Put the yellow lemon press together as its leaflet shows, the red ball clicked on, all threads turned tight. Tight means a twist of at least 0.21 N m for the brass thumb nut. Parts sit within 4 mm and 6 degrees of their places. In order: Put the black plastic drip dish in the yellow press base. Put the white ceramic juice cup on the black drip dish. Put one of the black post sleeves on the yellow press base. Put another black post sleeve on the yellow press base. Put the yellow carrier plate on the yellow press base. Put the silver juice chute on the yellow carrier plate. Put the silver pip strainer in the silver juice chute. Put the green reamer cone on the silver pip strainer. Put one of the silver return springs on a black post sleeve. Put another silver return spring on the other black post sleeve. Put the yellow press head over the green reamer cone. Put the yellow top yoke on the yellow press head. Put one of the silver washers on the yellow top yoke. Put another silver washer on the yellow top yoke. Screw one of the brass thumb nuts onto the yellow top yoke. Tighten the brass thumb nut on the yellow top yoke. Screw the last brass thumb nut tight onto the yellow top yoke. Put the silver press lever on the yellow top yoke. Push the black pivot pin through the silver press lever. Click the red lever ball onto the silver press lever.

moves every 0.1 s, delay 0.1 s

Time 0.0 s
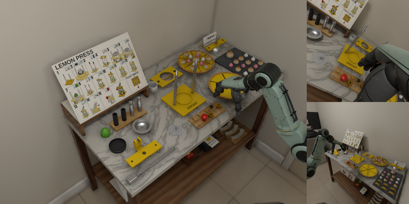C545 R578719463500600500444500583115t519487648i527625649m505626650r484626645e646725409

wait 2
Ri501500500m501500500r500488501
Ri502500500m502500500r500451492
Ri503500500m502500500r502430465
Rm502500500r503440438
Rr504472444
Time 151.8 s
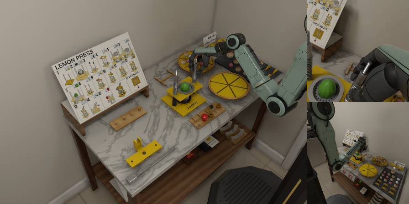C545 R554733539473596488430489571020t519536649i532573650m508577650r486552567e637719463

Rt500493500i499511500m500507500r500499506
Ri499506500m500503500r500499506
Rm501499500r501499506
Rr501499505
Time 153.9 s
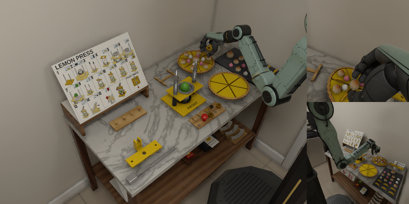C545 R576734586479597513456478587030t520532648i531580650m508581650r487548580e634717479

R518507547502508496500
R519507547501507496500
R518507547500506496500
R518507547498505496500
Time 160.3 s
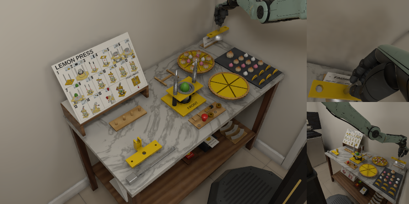C545 R603727650501600500473500596005t520544649i531565650m508569651r487551567e629650539

hold
hold
R500498500
hold
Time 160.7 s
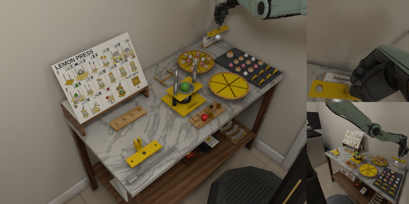C545 R603726650501600500473500596005t520544649i531565650m508569651r487551567e629648540

R500498499
R499497495
R498496489
R496495481499500500500
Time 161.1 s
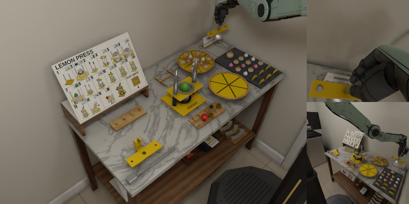C545 R602726648500600500473500596005t520544649i531565650m508569651r487551567e629653536

R494493475498500500500
R493492470498500499500
R492491466497500499500
R491491464497500499500
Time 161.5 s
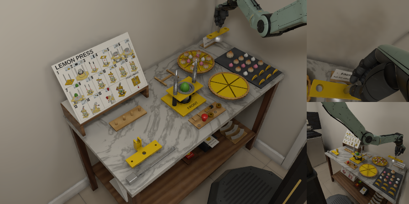C545 R599723635501600498473502596005t520544649i531565650m508569651r487551567e628666524

R490490461497500499500
R489490455496500499500
R489489452495499499500
R488488451495499499500
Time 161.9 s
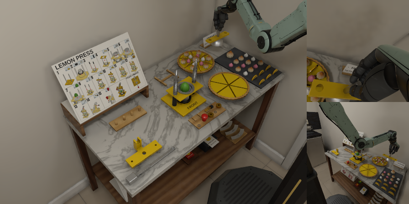C545 R595719616502600494473506596005t520544649i531565650m508569651r487551567e628676510

R488488452496500499500
R487489452496500499500
R488489452496500499500
R487489451496500499500t500514495
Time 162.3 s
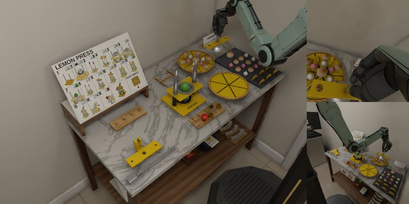C545 R590714595503599490473510596005t520544649i531565650m508569651r487551567e628683497

R486490451496500499500
R486490452496499499500
R485490452
R485490452
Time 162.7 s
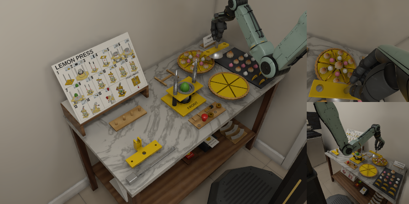C545 R584710574504599487473514595005t520544648i531565650m508569651r487551567e628688485

R484490452498500499500
R483490452
R481491453499500500500
R481492453
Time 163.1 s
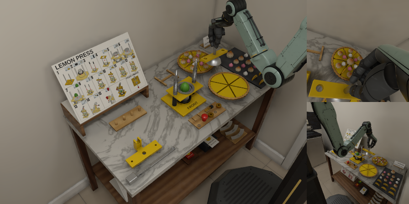C545 R575705550504599487473514595005t520544648i531565650m508569651r487551567e629690474

R479491454500500500500
R477490455501500501500
R473489458501500501500
R468487462502499501500
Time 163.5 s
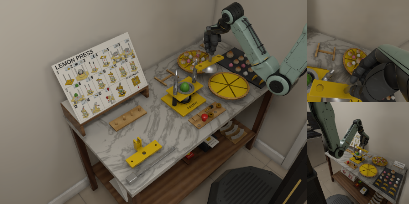C545 R565701531503599490473510596005t520544648i531565650m508569651r487551567e630692466

R461486472504499501500
R455484484506500502500
R455484495507500503500
R460487501507499503500
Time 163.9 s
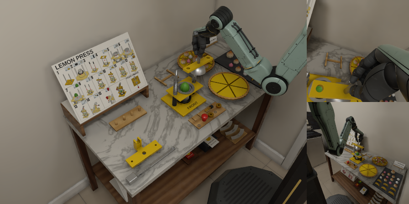C545 R548695526501600499473501596004t520544648i531565650m508569651r487551567e621690467

R471495502505499502500
R485504501
R495506501501500501500
hold
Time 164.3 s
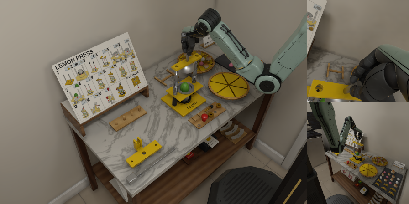C545 R540696527500600504473496596004t520544648i531565650m508569651r487551567e617689468

R500500500
hold
hold
Rt499513496
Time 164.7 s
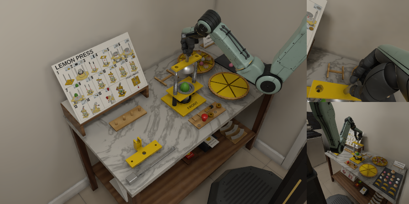C545 R540696527499600504472496596004t520544648i531565650m508569651r487551567e617689467

R501499500
R501501501501499499500
R500504501501499498500
R500510500
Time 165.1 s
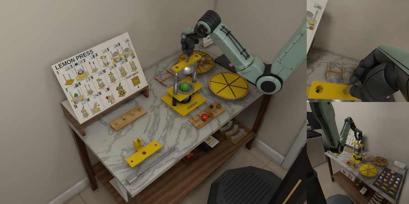C545 R540697527501600505472496596005t520543649i531565650m508569651r487551567e617689467

R500514500
R500513500
R501510500
hold
